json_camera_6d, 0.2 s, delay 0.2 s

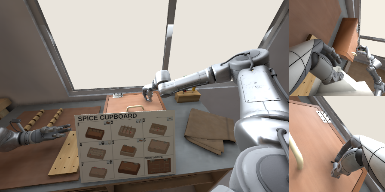R 22 28 795, 0 82 58, -61 -46 65, 0, tips 18 42 122, 20 60 124, 7 48 69, -11 45 62. L -403 162 571, 94 -23 -23, -28 -19 -94, 24, tips 15 -30 134, 26 -70 135, 6 -70 136, -11 -44 71. Base. Head -26 35. Camera 598, 0 -82 -58
{"right": {"position": [0.022, 0.028, 0.795], "rotation": [-0.796, 0.348, -0.496, -0.606, -0.459, 0.650], "gripper": 0.000, "thumb": [0.018, 0.042, 0.122], "index": [0.020, 0.060, 0.124], "middle": [0.007, 0.048, 0.069], "ring": [-0.011, 0.045, 0.062]}, "left": {"position": [-0.403, 0.162, 0.571], "rotation": [-0.177, -0.955, 0.240, -0.275, -0.186, -0.943], "gripper": 0.024, "thumb": [0.015, -0.030, 0.134], "index": [0.026, -0.070, 0.135], "middle": [0.006, -0.070, 0.136], "ring": [-0.011, -0.044, 0.071]}, "base": [0.000, 0.000, 0.000], "head": [-0.454, 0.610]}

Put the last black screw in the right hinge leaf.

{"right": {"position": [0.021, 0.013, 0.794], "rotation": [-0.763, 0.451, -0.464, -0.644, -0.462, 0.609], "gripper": 0.000, "thumb": [0.018, 0.046, 0.120], "index": [0.020, 0.055, 0.122], "middle": [0.007, 0.048, 0.069], "ring": [-0.011, 0.045, 0.063]}, "left": {"position": [-0.403, 0.162, 0.571], "rotation": [-0.177, -0.954, 0.240, -0.276, -0.186, -0.943], "gripper": 0.024, "thumb": [0.015, -0.030, 0.134], "index": [0.026, -0.070, 0.136], "middle": [0.006, -0.070, 0.136], "ring": [-0.011, -0.044, 0.071]}, "base": [0.000, 0.000, -0.001], "head": [-0.455, 0.610]}
